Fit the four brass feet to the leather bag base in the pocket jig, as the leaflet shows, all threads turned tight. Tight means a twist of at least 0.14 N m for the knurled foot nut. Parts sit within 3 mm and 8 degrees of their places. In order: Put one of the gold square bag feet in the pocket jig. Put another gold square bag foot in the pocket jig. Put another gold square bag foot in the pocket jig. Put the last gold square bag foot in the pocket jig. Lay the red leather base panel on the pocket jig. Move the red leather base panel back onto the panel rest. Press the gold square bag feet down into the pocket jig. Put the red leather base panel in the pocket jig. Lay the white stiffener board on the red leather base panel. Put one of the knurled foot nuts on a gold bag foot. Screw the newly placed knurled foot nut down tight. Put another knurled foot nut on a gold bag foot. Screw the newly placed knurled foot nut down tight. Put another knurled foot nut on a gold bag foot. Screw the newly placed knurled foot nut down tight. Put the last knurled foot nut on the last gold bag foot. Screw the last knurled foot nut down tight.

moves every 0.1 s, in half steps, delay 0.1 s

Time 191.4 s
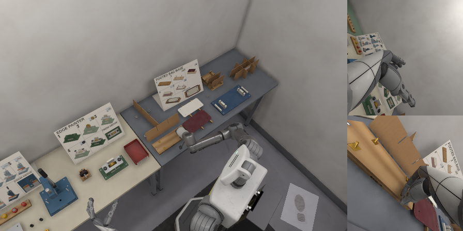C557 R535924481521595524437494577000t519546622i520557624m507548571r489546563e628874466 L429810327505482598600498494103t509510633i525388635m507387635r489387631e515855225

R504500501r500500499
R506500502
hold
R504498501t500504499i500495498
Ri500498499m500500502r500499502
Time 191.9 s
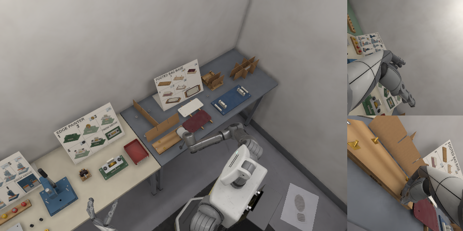C557 R535924481521595524437494577000t519546622i520556624m507548570r489546562e628874466 L429810327505482598600498494103t509510633i525388635m507387635r489387631e515855225

Rm500500503r500499503
Rt500503499m500500504r500499503
R502500501497500503500i501496498r500499503
R504500501489500513500t500503499
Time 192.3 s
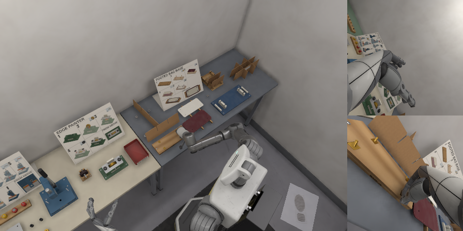C557 R535924481521595524437494577000t519547622i519557624m507547573r489545565e628874466 L429810327505482598600498494103t509510633i525388635m507387635r489387631e515855225

R504498501481500523500i501495498r500500501
R506498502478500526500t501505498r500500499e549490505
R505498504477500528500t501504498
R505500504476500527500
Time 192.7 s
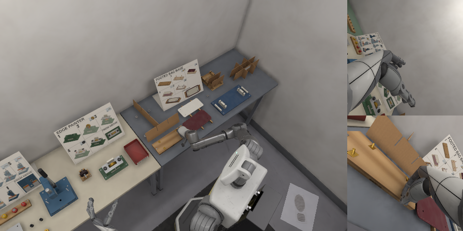C557 R535924481507599514438494578000t519546623i520557625m507548574r489544566e635873466 L430810327505482598600498494103t509510633i525388635m507387635r489387631e515855225

R506500502478500526500i500497498
R506498502487500519500i500496498r500500501
Rt501504499
Rm499500499r500501499
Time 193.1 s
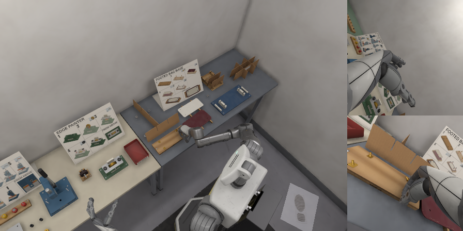C557 R535924481490599500439494579000t519546622i519557624m507548575r489544566e644872465 L430810327505483598600498494103t509510633i525388635m507387635r489387631e515856225

Ri501495497
Rm500500499
Rt500503499i500497498m500499500r500500501
Ri501496498m500500501
